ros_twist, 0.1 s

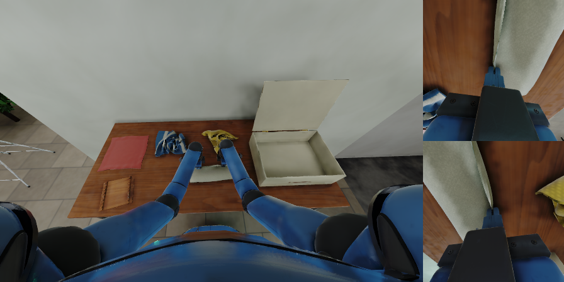R 537 -102 19, 0 0 -100, 100 0 0, 2. L 527 66 20, 0 0 -100, -100 0 0, 2. Base. Camera 104 -3 874, 60 -2 -80, -4 -100 0

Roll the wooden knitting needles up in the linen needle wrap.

right_twist: {linear: {x: 0.018, y: 0.001, z: -0.003}, angular: {x: 0.00, y: 0.00, z: 0.00}}
right_gripper: {position: 0.000}
left_twist: {linear: {x: 0.016, y: 0.000, z: -0.006}, angular: {x: 0.00, y: 0.00, z: 0.00}}
left_gripper: {position: 0.000}
cmd_vel: {linear: {x: 0.000, y: 0.000}, angular: {z: 0.00}}
